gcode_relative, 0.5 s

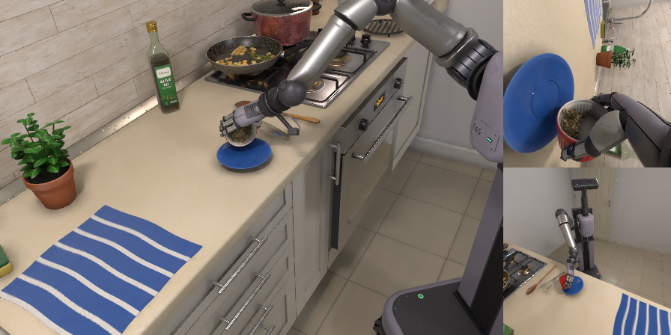R 625 -297 71, 14 -63 -77, 99 12 8, 81, tips 12 -4 104, 18 94 101, 4 90 106, -10 87 103. Camera 743 708 695, -11 -79 -60, -98 19 -8

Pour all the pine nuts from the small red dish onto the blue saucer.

G91 G1 X0.1 Y7.8 Z1.4 A-8.8 B4.0 C-0.3 S68.3
M100 (thumb) 1.3 -1.2 -0.1
M100 (index) -1.2 0.8 -0.2
